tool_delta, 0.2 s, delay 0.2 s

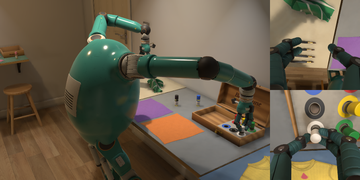R 509 721 1259, 0 100 1, 86 -1 51, 14, tips 0 -16 145, 12 16 146, -12 13 147. L 58 594 1942, 0 100 1, 51 1 -86, 56, tips 0 37 145, 12 -36 146, -12 -36 146. Base. Camera 796, -1 37 93, 100 2 0

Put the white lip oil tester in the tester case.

R500500501500500500503t500498500i500502500m500502500 L500500500500500500499t500499500i500500500m500500500 B500500500
